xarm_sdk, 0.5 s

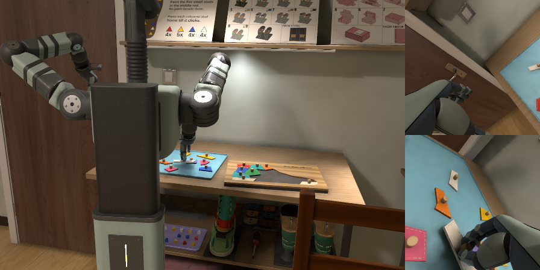R 463 -103 825, -1 0 -100, 98 21 -1, 7, tips 12 27 105, 21 46 106, 6 47 105, -9 34 54. L 440 300 1116, 0 0 -100, -100 0 0, 81, tips 13 10 103, 18 -89 104, 3 -89 105, -11 -90 102. Base. Camera -1097 -281 1364, 96 6 -26, 6 -100 2
right.set_servo_cartesian([463.3, -103.2, 824.6, -179.6, 0.1, 102.4])
right.set_gripper_position(73)
right.move_thumb(12.5, 27.1, 104.6)
right.move_index(20.9, 46.0, 106.1)
right.move_middle(5.8, 47.2, 105.3)
right.move_ring(-8.7, 34.2, 53.7)
left.set_servo_cartesian([440.5, 300.2, 1116.1, 179.9, 0.0, -90.0])
left.set_gripper_position(850)
left.move_thumb(12.6, 10.3, 103.3)
left.move_index(17.7, -89.0, 104.3)
left.move_middle(3.4, -89.5, 105.3)
left.move_ring(-10.6, -90.1, 102.1)
base.move(0.0, 0.0, 0.0)

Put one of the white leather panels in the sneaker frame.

right.set_servo_cartesian([462.1, -114.0, 850.7, -179.5, 0.2, 96.6])
right.set_gripper_position(0)
right.move_thumb(14.1, 30.9, 103.6)
right.move_index(20.1, 43.5, 105.3)
right.move_middle(5.7, 46.4, 104.9)
right.move_ring(-8.6, 34.6, 53.2)
left.set_servo_cartesian([440.4, 300.2, 1116.2, 179.9, 0.1, -90.0])
